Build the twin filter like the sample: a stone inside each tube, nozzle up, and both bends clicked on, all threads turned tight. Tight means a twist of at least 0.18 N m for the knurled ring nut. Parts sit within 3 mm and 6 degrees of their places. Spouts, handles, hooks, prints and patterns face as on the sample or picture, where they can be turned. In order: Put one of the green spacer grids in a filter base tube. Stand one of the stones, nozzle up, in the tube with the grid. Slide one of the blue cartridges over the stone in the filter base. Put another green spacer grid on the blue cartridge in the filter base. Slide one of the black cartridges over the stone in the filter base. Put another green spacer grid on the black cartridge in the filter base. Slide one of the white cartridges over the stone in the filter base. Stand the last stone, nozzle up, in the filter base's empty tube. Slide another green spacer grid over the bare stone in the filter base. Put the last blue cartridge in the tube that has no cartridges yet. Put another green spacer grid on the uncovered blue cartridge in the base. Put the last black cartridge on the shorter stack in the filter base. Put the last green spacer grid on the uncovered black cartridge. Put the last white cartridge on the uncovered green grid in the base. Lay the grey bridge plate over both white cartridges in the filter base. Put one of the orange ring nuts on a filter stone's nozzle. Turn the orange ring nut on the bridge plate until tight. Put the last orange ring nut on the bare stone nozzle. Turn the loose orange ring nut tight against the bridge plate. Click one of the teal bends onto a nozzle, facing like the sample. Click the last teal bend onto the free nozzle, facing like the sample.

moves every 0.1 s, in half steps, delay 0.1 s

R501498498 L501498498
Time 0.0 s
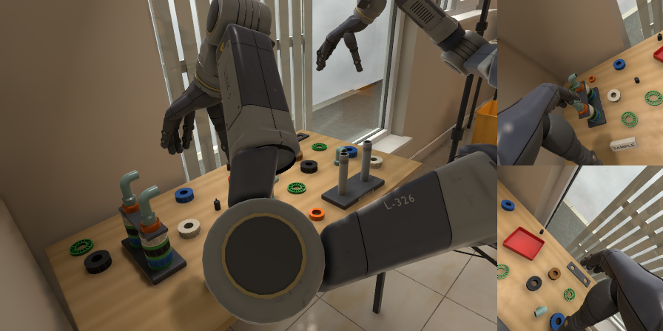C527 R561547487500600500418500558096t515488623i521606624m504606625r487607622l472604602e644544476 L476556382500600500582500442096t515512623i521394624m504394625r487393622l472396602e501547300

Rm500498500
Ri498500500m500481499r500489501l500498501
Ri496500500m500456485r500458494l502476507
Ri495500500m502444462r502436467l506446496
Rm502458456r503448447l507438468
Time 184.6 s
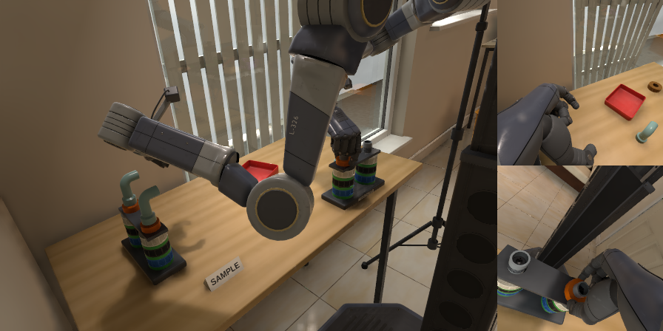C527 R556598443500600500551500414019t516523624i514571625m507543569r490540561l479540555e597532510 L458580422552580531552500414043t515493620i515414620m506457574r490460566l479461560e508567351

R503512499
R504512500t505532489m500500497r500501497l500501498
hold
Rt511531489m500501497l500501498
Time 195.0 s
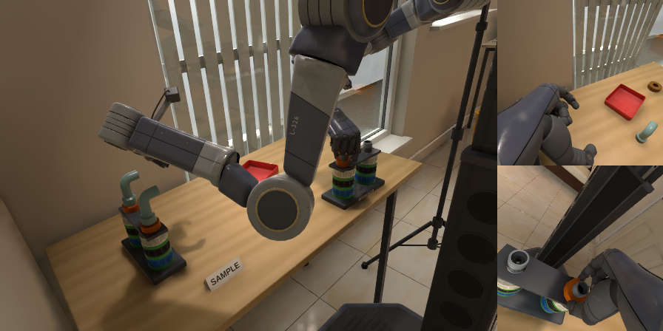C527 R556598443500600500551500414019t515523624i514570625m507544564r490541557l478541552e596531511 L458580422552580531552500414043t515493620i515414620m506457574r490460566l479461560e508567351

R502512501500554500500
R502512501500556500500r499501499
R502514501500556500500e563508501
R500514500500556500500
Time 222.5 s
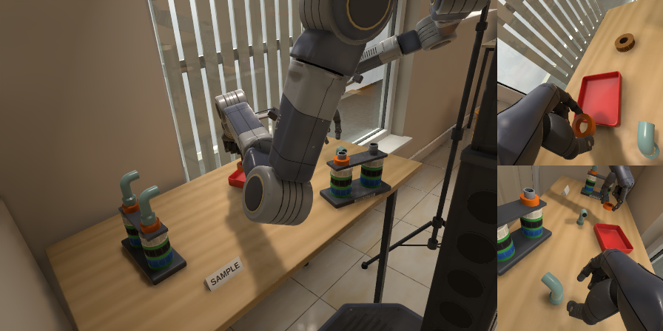C527 R561609502519594470415500448021t514521624i515572626m506543574r490540566l479539560e638532508 L490603460500600499504499400023t515479624i515428626m506455563r490457556l478458551e506570360

L564488500501536498500e478490501
L565486496501536498500t499491498r500500499e481492503
L564486493500536500500e481492505
L564486493500536500500
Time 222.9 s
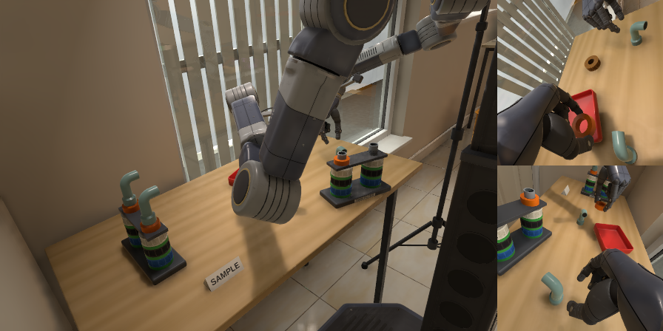C527 R562609502519594470415500448021t514521624i515572626m506543574r490540566l479539560e638532508 L504601460500600500476500403022t515479624i515428626m506455563r490457556l478458551e502568360

L564488493501536498500
L564488493501536498500
L564486493500536500500t501492499
L564486493500536500500
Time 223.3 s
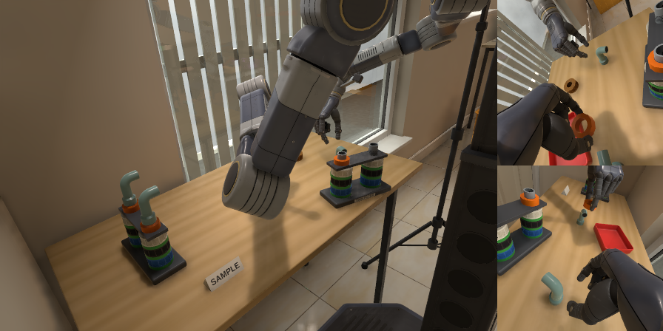C527 R562609502519594470415500448021t514521624i515572626m506543574r490540566l479539560e638532508 L516598459500600500453500412022t514479624i515427626m506455563r490457556l478458551e498566363

L563486495500536500500
L564486493500536500500
L564486493501536498500
L564488493501536498500
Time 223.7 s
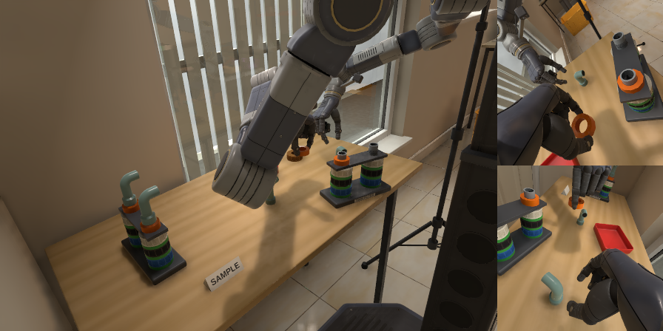C527 R562609502519594470415500448021t514521624i515572626m506543574r490540566l479539560e638532508 L533595458499600500428500431022t514479624i515428626m506455563r490457556l478458551e494565369

L564488493500536500500
L564486493500536500500
L564486493500538500500
L564488493501536498500
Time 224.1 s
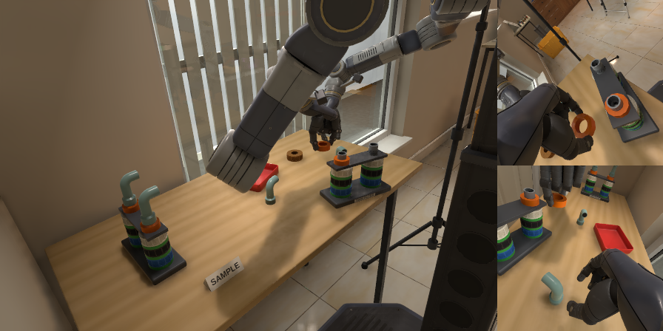C527 R562609502519594470415500448021t514521624i515572626m506543574r490540566l479539560e638532508 L547592457499600500411499454022t514479624i515428626m506455563r490457556l478458551e490562380

L564488493501536498500
L564486493500536500500t502491498
L564486493500536500500e502476571
L564486493501536498500
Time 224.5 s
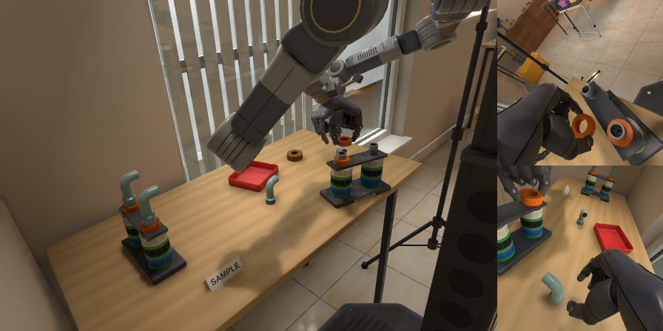C527 R562609502519594470415500448021t514521624i515572626m506543574r490540566l479539560e638532508 L561589456499600500402499481022t515479624i515427626m506455563r490457556l478458551e490559394

L560488494501534498500t501490499i501510498
L558494493500532500500t501489498i502511497
L549498493500528500500t501487498i502513497
L536502494501520498500t501485497i502514497
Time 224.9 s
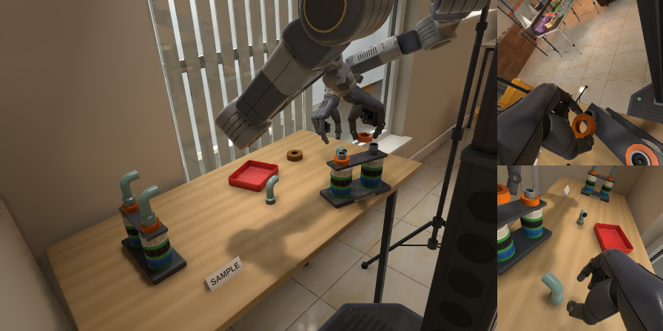C527 R562609502519594470415500448021t514521624i515572626m506543574r490540566l479539560e638532508 L575588455499600500400499507022t515479624i515428625m506455563r490457556l478458551e493555409

L521508496501512498500t501488498i501511498
L509510495500506500500t500492499i500507499
L502506496t500494499i500505499r500500501
Lm500500501l501501501
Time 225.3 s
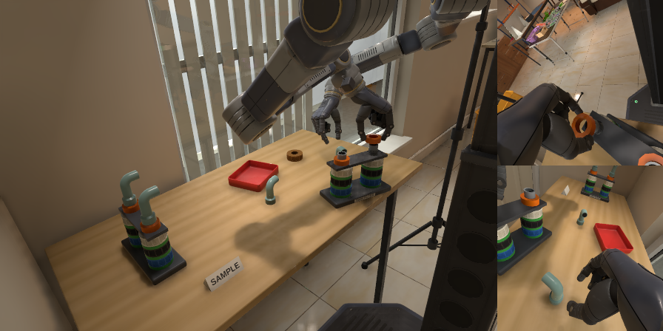C527 R562609502519594470415500448021t514521624i515572626m506543574r490540566l479539560e638532508 L579589455500600500401500516022t515479624i515428625m506455563r490457556l478458551e497554414

hold
Lm500500502r500501501
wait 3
L500500496
hold
hold
L499500497
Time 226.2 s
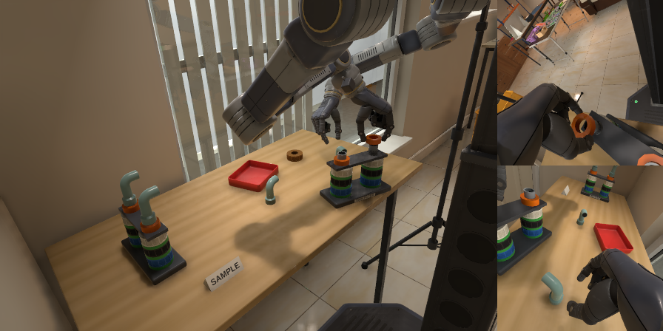C527 R562609502518594470415500448021t514521624i515572626m506543574r490540566l479539560e638532508 L579590454500600500401500516022t515479624i515427625m506455565r490458557l479459552e497554413

hold
R499500497 Li501507499l500500501
R503510493 L500500496t500493499i501508499
R507522488498500499500 L501500494t500492499m500500499r500499500
R511536481 L501504492r500499499l500500499
R512546477 L500506491
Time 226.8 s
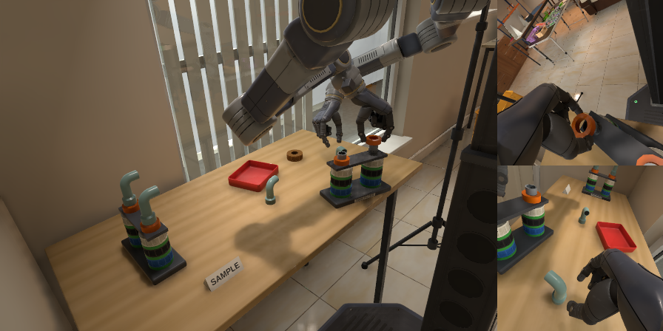C527 R563613501519593469415500448021t514521624i515572626m506543574r490540566l479539560e638534508 L579590454500600500401500516022t515479624i515427625m506455565r490458558l478459553e497554413

R512546477e500520489 L499508493
R511540481 L500510496
R508528486 L501510498
R504514491 L501508498
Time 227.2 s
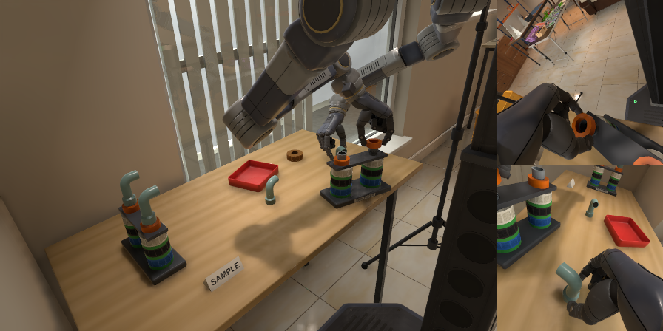C527 R565622497519593469415500448021t514521624i515572626m506543574r490540566l479539560e639539505 L579592453500600500401500515022t515479624i515427625m506455564r490457557l478459552e497555412

R502504495
hold
R501500498
Rt501504500i500495500
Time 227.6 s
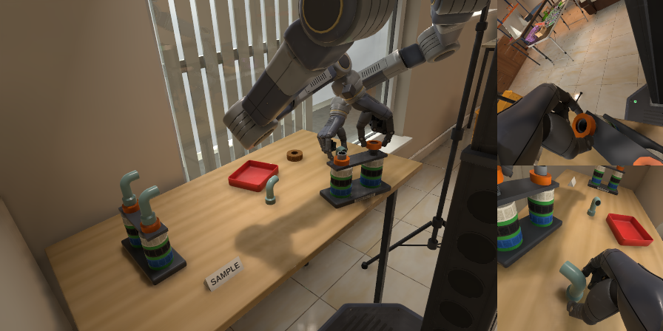C527 R566624496519593469415500448021t514521624i515572626m506543574r490540566l479539560e639540504 L579593453500600500401500516022t515479624i515427625m506455564r490457557l478459552e497556412

Rt500512500i500488500
Ri500487500
Rt500512500i500493500
Rt501502499i501496499
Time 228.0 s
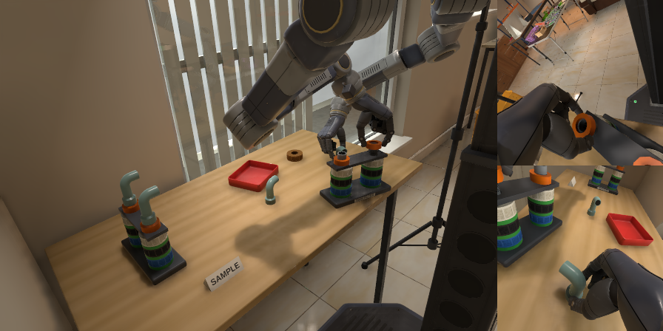C527 R566624496519593469415500448009t515529625i515563626m506543574r490540566l479539560e639540504 L579593453500600500401500515022t515479624i515427625m506455564r490457557l478459552e497556412

Rt501508497i502490496m500500498r500500498l500501499
Rt502513495i503483494m500500497r500500497l501500497
Rt502517494i503483493m500500497
Rt501515495i502486495m500500497r500500497l501500497
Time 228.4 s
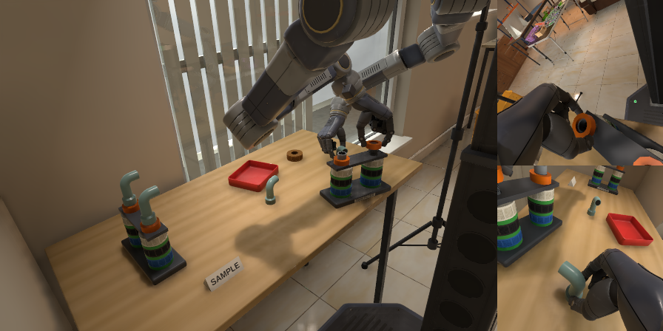C527 R566624496519593469415500448008t515530624i516561625m506544572r490540564l479539558e639540504 L579593453500600500401500515022t515479624i515427625m506455564r490457557l478459552e497556412

Rt501509498i501491498m500500497r500500497l501500497
Rt501508498i501493498m500500497
Ri501492498m500500497r500500497l500500498
Rt501508498m500500497l500500498
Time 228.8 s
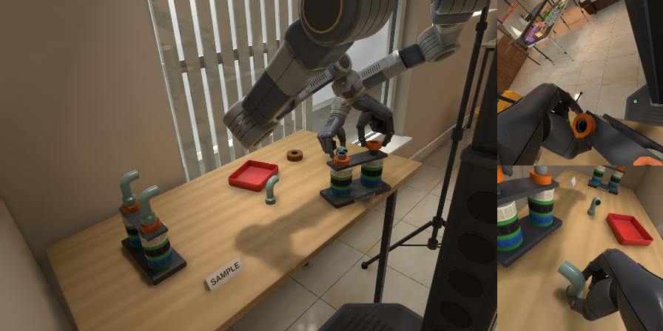C527 R566624496519593469415500448008t515530624i516562626m507544569r490540561l480539555e639540504 L579593453500600500401500515022t515479624i515427625m506455564r490457557l478459552e497556412

Rm500500497r500501497l500501498
hold
R499498497m500501498l500501499
R497498497
Rr499501499l500501499
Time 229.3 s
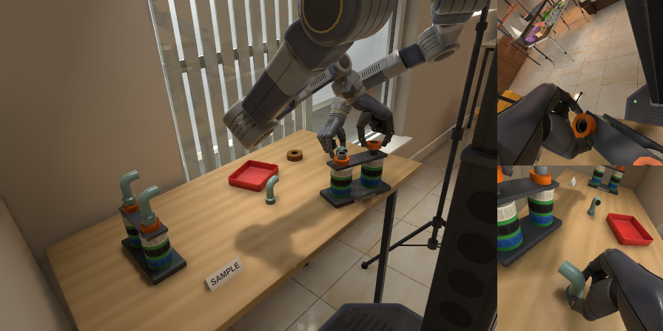C527 R566624496519593469415500448008t515530624i516562626m507544565r490541558l479540552e639540504 L579593453500600500401500515022t515479624i515427625m506455564r490457557l478459552e497556412

hold
hold
L499504497
L499508497
L499514497
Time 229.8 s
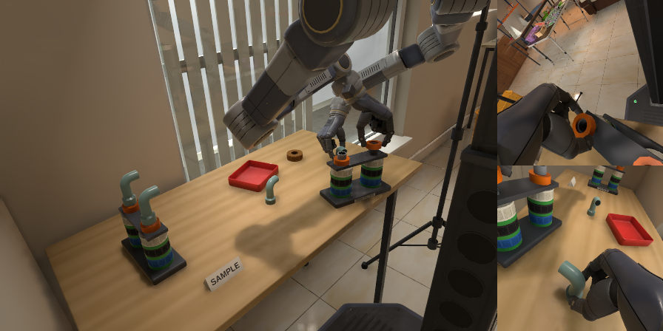C527 R565624496519593469415500448009t515530624i516562626m507545564r490542557l479541552e639540504 L579593453500600500401500516022t515479624i515427625m506455564r490457557l478459552e497556411

L501516498t500494499i500506499
L501512498t500498500i500502500
L501506498t500501500i500499500
Lt499502500i500498500
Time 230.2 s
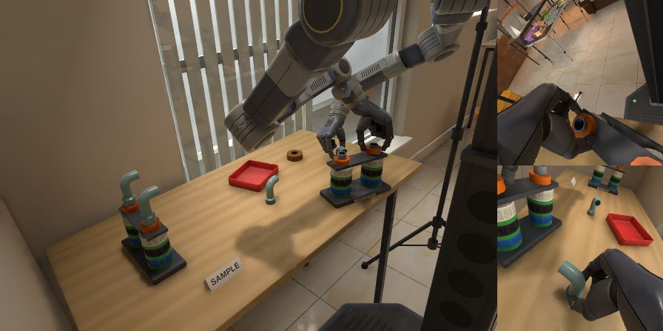C527 R565624496519593469415500448009t515530624i516562626m507545564r490542557l479541552e639540504 L579596453500600500401500516023t515479625i515427625m506455564r490457557l478459552e498557410

R501498498 Lt499503500i500497500
L498502499t499504500i500496500
L496502498t500512500i500489500m500501504r500500503l500500502
L495500498t500518500i500483500m500500506r500500504l501502505
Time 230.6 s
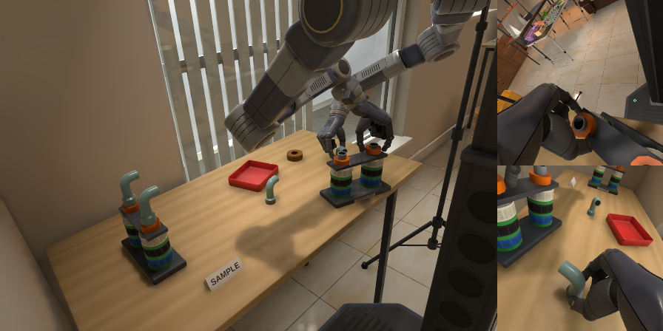C527 R565624496519593469415500448009t515530624i516562626m507545564r490542557l479541552e639540504 L579597454500600500401500515028t515482625i515424626m506455564r490457557l478459552e498557410

L492500499m500500506r500501504l500501504
L492500499m500500506r500502506
L491500500r500502504l500500502
L493500501r500502503
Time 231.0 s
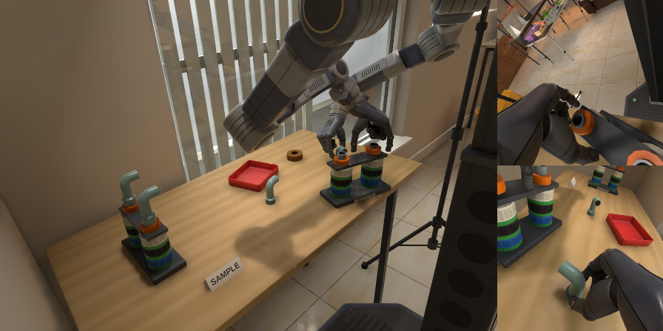C527 R565624496519593469415500448009t515530624i516562626m507545564r490542557l479541552e639540504 L577597454500600500401500516052t515499625i515408626m506456570r490458561l478460556e497557409

L493500501m500500501r500500502
L494500499m500500501l501500502
L492500499t500499500r500500501
L494500499
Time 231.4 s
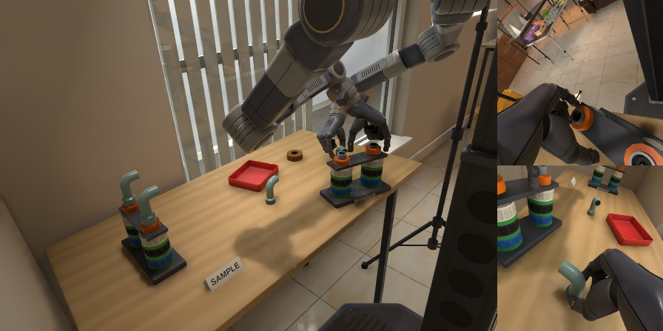C527 R565624496519593469415500448009t515530624i516562626m507545564r490542557l479541552e639540504 L576598454500600500401500515054t515500625i515407626m506456574r490460565l478461558e496557409

L495500496l500500501
L485500485e486500483
L471500472e480502467
L464500473e479504464
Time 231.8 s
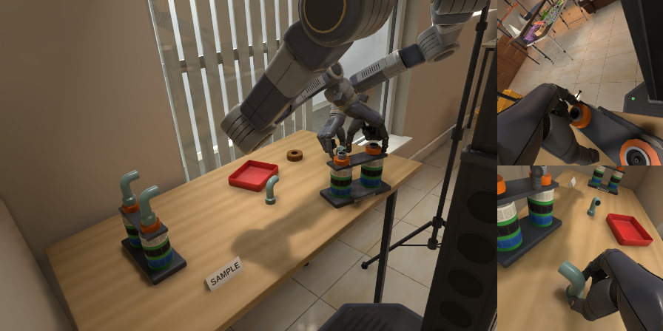C527 R565624496519593469415500448009t515530624i516562626m507545564r490542557l479541552e639540504 L574598454500600500401500516053t515499625i515407626m506456574r490460566l479461559e495557407

L459500484
L459498504i500505501
L463500519i499506501
L473500532i498507501
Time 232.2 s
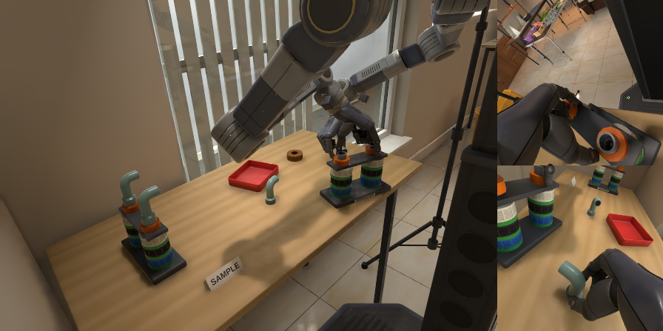C527 R565624496519593469415500448009t515530624i516562626m507545564r490542557l479541552e639540504 L567598450500600500401500516055t515499625i516402625m506456574r490460566l479461559e491557401

L486498542i497506500
L505498544
L521500536i497498499
L532500523
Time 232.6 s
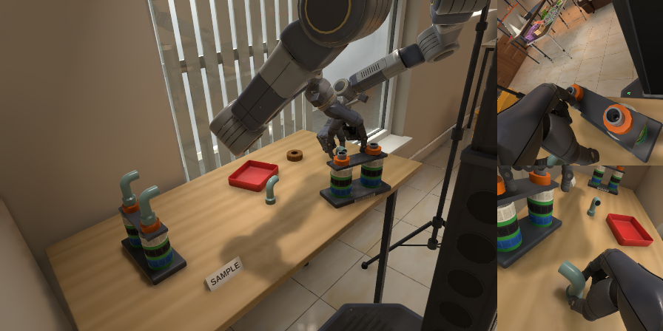C527 R565624496519593469415500448009t515530624i516562626m507545564r490542557l479541552e639540504 L562598458500600500401500516050t515499625i515412626m506456574r490460566l479461559e491555406

L538498508i499495500
L541498492i500494500
L536498479i501494500
L526498466i502495499e500506491
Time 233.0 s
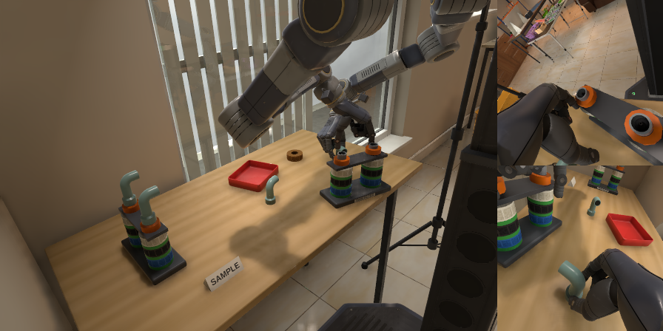C527 R565624496519593469415500448009t515530624i516562626m507545564r490542557l479541552e639540504 L569598461500600500401500515051t515499625i513410626m506456574r490460566l479461559e495555411

L514498458i502496499e494508480
L497500457i503498500e490510469
L482500461e486510463
L468500473i502502501e482506466
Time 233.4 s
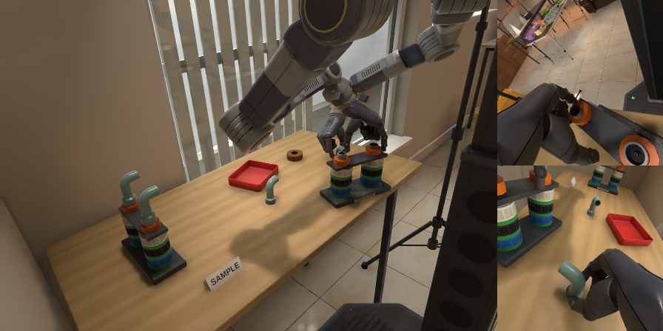C527 R566624496519593469415500448009t515530624i516562626m507545564r490542557l479541552e639540504 L573598455500600500401500515055t515499625i514403625m506456574r490460566l479461559e494557407

L463500486i501504501
L460500502i500507501
L462500516i499508501
L473498532
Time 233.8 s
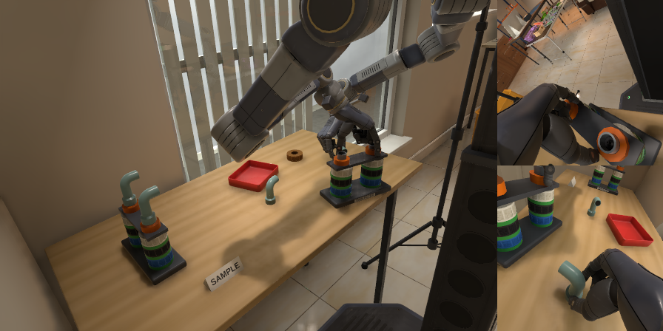C527 R565624496519593469415500448009t515530624i516562626m507545564r490542557l479541552e639540504 L566598450500600500401500516055t515499625i517402625m506456574r490460566l479461559e491557401

L486498542i498506500
L505500544
L521500538i497499499
L533498523i497496499
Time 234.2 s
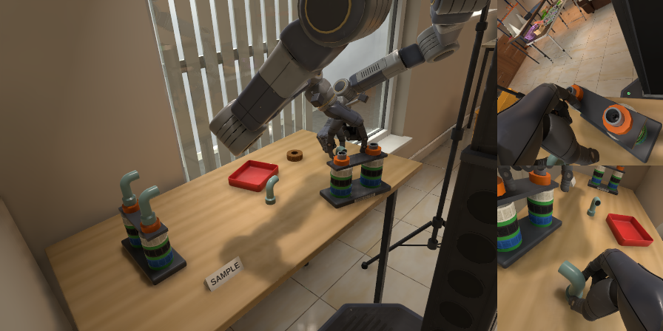C527 R565624496519593469415500448009t515530624i516562626m507545564r490542557l479541552e639540504 L562598458500600500401500516050t515499625i517413626m506456574r490460566l479461559e491555406

L540498509i497494499
L541498492i498492500
L536498479i499492500e507502505
L526498466i501494500e500506491
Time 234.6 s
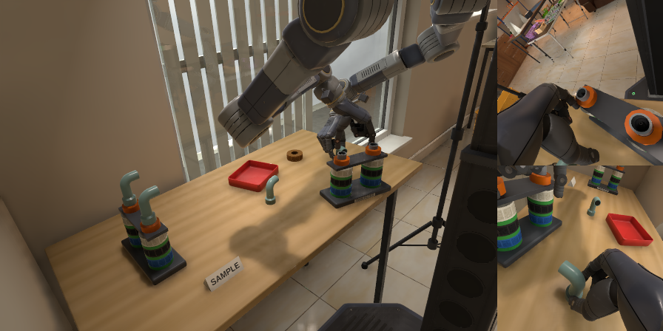C527 R565624496519593469415500448009t515530624i516562626m507545564r490542557l479541552e639540504 L569598461499600500401500515051t515499625i513410625m506456574r490460566l479461559e495554411

L513500460e496510479
L496500459i502499500e491512470
L481500463i502501500e485510465
L470500474
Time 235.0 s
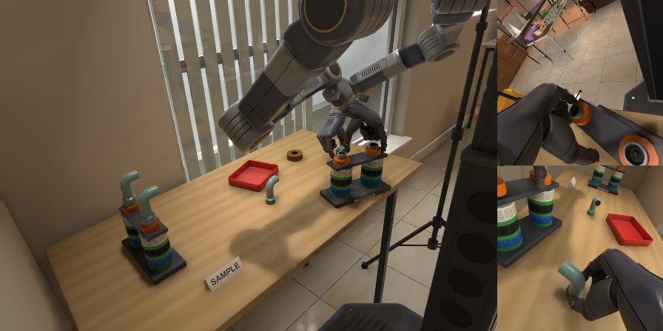C527 R566624496519593469415500448009t515530624i516562626m507545564r490542557l479541552e639540504 L573598455500600500401500515055t515499625i513403625m506456574r490460566l479461559e494556407

L463500486i501504500
L460500502i500506501
L461498518i500507501
L473498532i498507501
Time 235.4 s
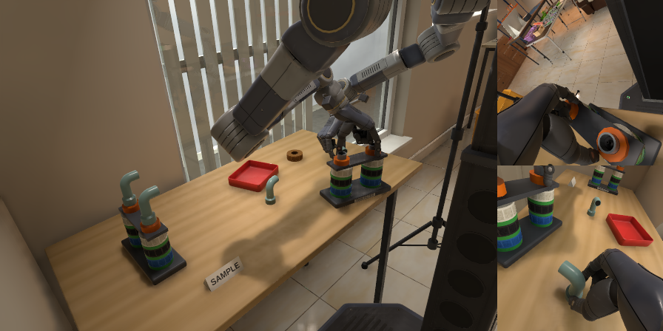C527 R565624496519593469415500448009t515530624i516562626m507545564r490542557l479541552e639540504 L566598450500600500401500516055t515499625i517402624m506456574r490460566l479461559e491557401

L486500542i497507501
L503500543i497503500
L521500538i497499499
L533498524i499497499
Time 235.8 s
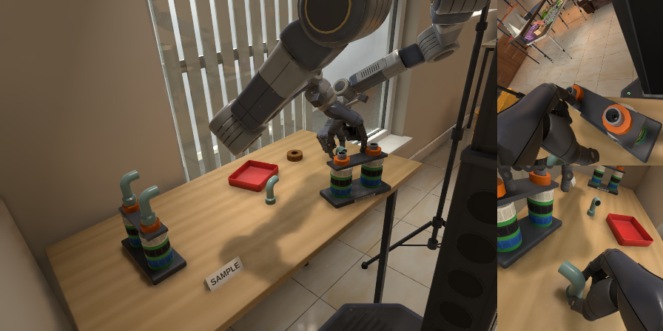C527 R565624496519593469415500448009t515530624i516562626m507545564r490542557l479541552e639540504 L562598458500600500401500516051t515499625i515411626m506456574r490460566l479461559e491555406

L537498510
L538498493i500494500e511498516
L536498479i500495500e507502505
Rt502508498m500500499r500501500 L526498466i501495500e502508490
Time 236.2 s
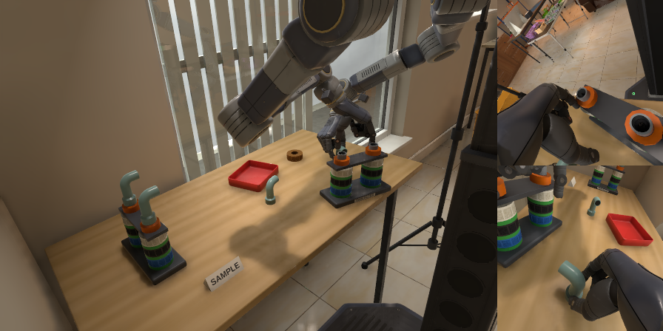C527 R565624496519593469415500448009t515530624i516562626m507545564r490542557l479541552e639540504 L570598461500600500401500515051t515499625i514410625m506456574r490460566l479461559e494554412

L513500460i501496500e498512479
L506500472i502498500e496508485
Li502501500
Li501502500
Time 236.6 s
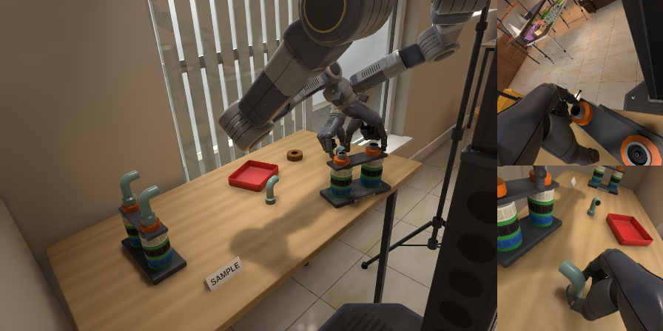C527 R565624496519593469415500448009t516530624i516562626m507545564r490542557l479541552e639540504 L574598455500600500401500515054t515499625i514404625m506456574r490460566l479461559e495556409

Li500502500
hold
L499498497i499502501
L494498489
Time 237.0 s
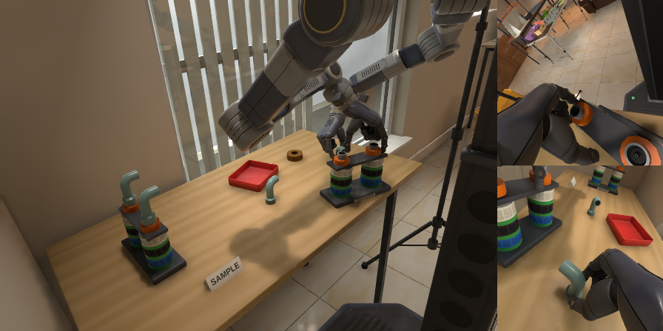C527 R565624496519593469415500448009t516530624i516562626m507545563r490542557l479541552e639540504 L574598455500600500401500515054t515499625i515405625m506456574r490460566l479461559e495556409

L485500476i499503501
L475500472i500504500
L466500478
L459500493i501507500
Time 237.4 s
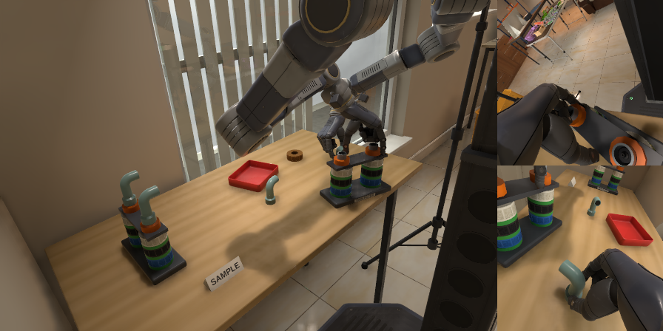C527 R566624496519593469415500448009t516530624i516562626m507545563r490542557l479541552e639540504 L572598452500600500401500515055t515499625i514403625m506456574r490460566l479461559e493557404

L458500510i500508501
L465500526i499507501
L479500537i498505501
L497498542
